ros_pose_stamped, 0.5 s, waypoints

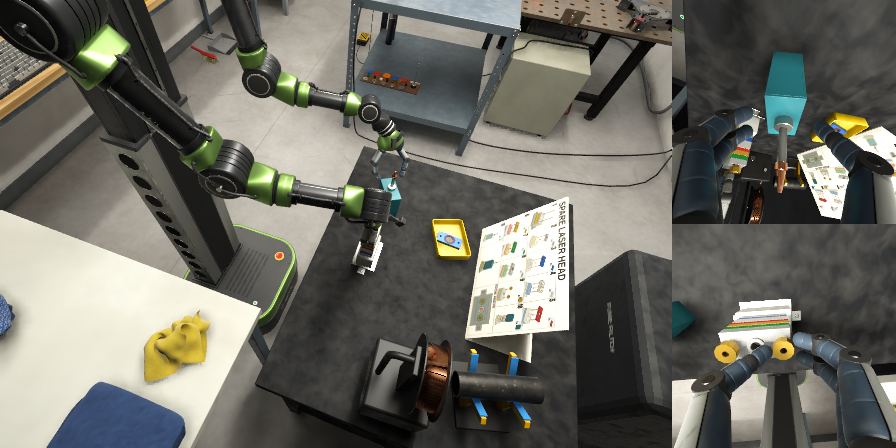R 602 -36 167, 0 -4 -100, 2 -100 4, 23, tips 0 -21 144, 12 18 146, -12 20 146. L 591 248 142, 24 -44 -87, 87 49 0, 67, tips 0 43 146, 12 -41 146, -12 -42 146. Base. Camera 664 -604 1054, -16 53 -83, 94 34 4
right_pose: {position: {x: 0.6018, y: -0.0357, z: 0.1671}, orientation: {x: 1.000, y: 0.012, z: 0.000, w: 0.022}}
right_gripper: {position: 0.0234}
right_thumb: {thumb_x: 0.0000, thumb_y: -0.0213, thumb_z: 0.1436}
right_index: {index_x: 0.0115, index_y: 0.0183, index_z: 0.1456}
right_middle: {middle_x: -0.0115, middle_y: 0.0201, middle_z: 0.1457}
left_pose: {position: {x: 0.5910, y: 0.2480, z: 0.1416}, orientation: {x: 0.487, y: 0.834, z: -0.131, w: 0.223}}
left_gripper: {position: 0.0675}
left_thumb: {thumb_x: 0.0000, thumb_y: 0.0429, thumb_z: 0.1458}
left_index: {index_x: 0.0115, index_y: -0.0414, index_z: 0.1465}
left_middle: {middle_x: -0.0115, middle_y: -0.0419, middle_z: 0.1465}
base: {forward: 0.0000, left: 0.0000, turn_left: 0.000}

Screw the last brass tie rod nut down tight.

right_pose: {position: {x: 0.6015, y: -0.0354, z: 0.1685}, orientation: {x: 0.782, y: 0.623, z: 0.029, w: 0.021}}
right_gripper: {position: 0.0225}
right_thumb: {thumb_x: 0.0000, thumb_y: -0.0210, thumb_z: 0.1443}
right_index: {index_x: 0.0115, index_y: 0.0184, index_z: 0.1455}
right_middle: {middle_x: -0.0115, middle_y: 0.0206, middle_z: 0.1457}
left_pose: {position: {x: 0.5906, y: 0.2484, z: 0.1416}, orientation: {x: 0.487, y: 0.834, z: -0.132, w: 0.223}}
left_gripper: {position: 0.0681}
left_thumb: {thumb_x: 0.0000, thumb_y: 0.0432, thumb_z: 0.1458}
left_index: {index_x: 0.0115, index_y: -0.0418, index_z: 0.1465}
left_middle: {middle_x: -0.0115, middle_y: -0.0425, middle_z: 0.1464}
base: {forward: 0.0001, left: -0.0002, turn_left: -0.001}
